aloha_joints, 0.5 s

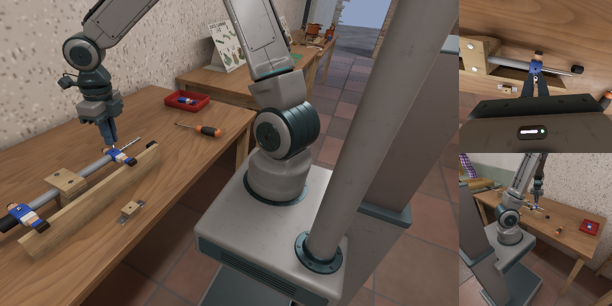R joints 23 29 48 113 -27 50 -157, 492 122 123, 0 1 -100, 28 -96 -1, 8. Torso joints 493. Base. Camera -30 470 490, 35 -73 -59, -89 -45 3
[0.401, 0.498, 0.839, 1.976, -0.464, 0.870, -2.737, 0.07, 0.493, 0.000, 0.000, 0.000]

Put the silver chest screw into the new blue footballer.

[0.392, 0.509, 0.830, 1.972, -0.474, 0.864, -2.727, 0.06, 0.493, 0.000, 0.000, 0.000]
